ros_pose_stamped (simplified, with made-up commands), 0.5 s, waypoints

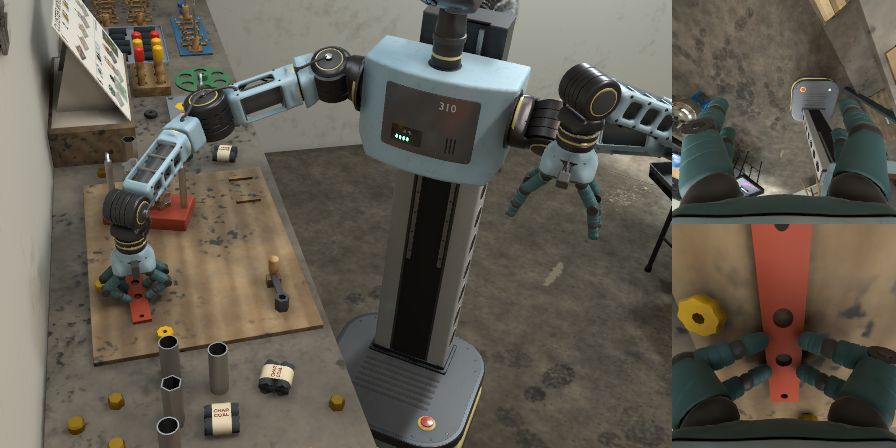R 538 -441 9, 0 0 -100, -67 74 0, 24, tips 19 -20 108, 19 20 108, -19 20 108, -19 -20 108. L 376 295 364, 0 0 -100, 0 -100 0, 112, tips 19 66 131, 19 -66 131, -19 -66 131, -19 66 131. Base. Camera 1447 324 1051, -75 -29 -59, -40 92 6
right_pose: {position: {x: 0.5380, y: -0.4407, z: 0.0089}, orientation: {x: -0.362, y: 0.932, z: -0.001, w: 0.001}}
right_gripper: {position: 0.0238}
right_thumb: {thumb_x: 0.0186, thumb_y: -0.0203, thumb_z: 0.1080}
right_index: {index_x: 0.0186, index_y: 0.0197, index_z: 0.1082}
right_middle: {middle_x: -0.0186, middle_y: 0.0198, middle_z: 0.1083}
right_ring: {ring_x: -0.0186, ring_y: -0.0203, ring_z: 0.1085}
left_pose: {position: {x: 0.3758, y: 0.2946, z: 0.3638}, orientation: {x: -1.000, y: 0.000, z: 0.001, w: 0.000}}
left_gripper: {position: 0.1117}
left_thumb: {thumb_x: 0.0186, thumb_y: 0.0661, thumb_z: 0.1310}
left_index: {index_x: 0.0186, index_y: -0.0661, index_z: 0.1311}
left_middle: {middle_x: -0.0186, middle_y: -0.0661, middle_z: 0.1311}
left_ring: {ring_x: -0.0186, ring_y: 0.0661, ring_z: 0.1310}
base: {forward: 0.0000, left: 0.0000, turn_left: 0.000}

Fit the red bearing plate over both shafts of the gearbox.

right_pose: {position: {x: 0.5041, y: -0.4658, z: 0.0699}, orientation: {x: -0.452, y: 0.892, z: 0.000, w: -0.001}}
right_gripper: {position: 0.0089}
right_thumb: {thumb_x: 0.0186, thumb_y: -0.0084, thumb_z: 0.1001}
right_index: {index_x: 0.0186, index_y: 0.0017, index_z: 0.0952}
right_middle: {middle_x: -0.0186, middle_y: 0.0018, middle_z: 0.0953}
right_ring: {ring_x: -0.0186, ring_y: -0.0023, ring_z: 0.0955}
left_pose: {position: {x: 0.3762, y: 0.2933, z: 0.3642}, orientation: {x: -1.000, y: 0.000, z: 0.001, w: 0.001}}
base: {forward: 0.0001, left: 0.0001, turn_left: 0.000}
